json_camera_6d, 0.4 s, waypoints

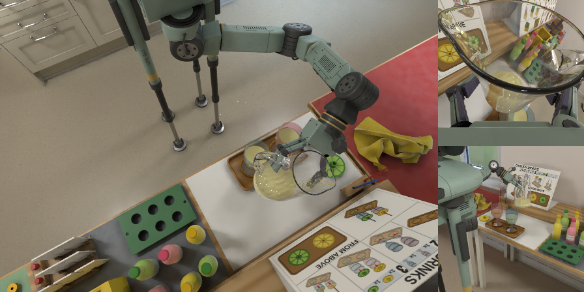R 187 77 638, -51 82 27, -86 -45 -26, 107. Base. Camera 905, -1 -37 -93
{"arm": {"position": [0.187, 0.077, 0.638], "rotation": [0.085, 0.364, -0.927, -0.856, -0.450, -0.255], "gripper": 0.107}, "base": [0.000, 0.000, 0.000]}

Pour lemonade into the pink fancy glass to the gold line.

{"arm": {"position": [0.161, 0.163, 0.668], "rotation": [-0.041, 0.288, -0.957, -0.912, -0.402, -0.082], "gripper": 0.090}, "base": [0.000, 0.000, 0.000]}
